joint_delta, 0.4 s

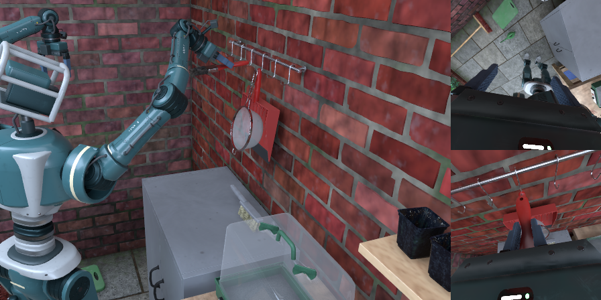R joints 146 36 -114 61 73 -93 -126, 556 -429 1539, 58 -59 -57, -71 -70 -1, 23. L joints 165 26 -138 72 -31 110 -152, 386 229 1460, 0 0 -100, 0 -100 0, 110. Torso joints 501. Camera -785 -998 1844, 84 36 -41, 40 -91 3

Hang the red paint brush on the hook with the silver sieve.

R463458511360513527408477
